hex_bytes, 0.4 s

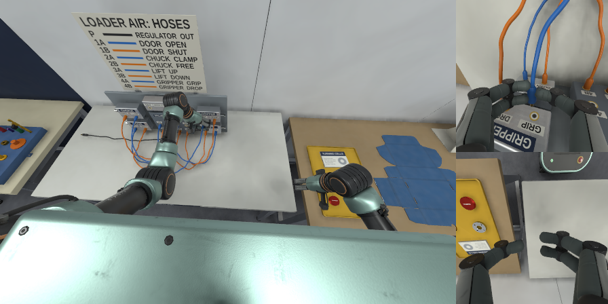R 314 606 192, 0 97 24, -100 0 3, 22, tips 0 -20 129, 12 19 130, -12 19 130. L -130 632 510, 32 93 19, -95 30 12, 7, tips 0 13 130, 12 -10 131, -12 -12 132. Base. Camera 790, 0 87 50, 100 0 0

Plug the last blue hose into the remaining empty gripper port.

800800800800800800D298008008008008008008008008007BD7FF81B80B8057E1FFF80083F8408007CD8338007BF833800800800
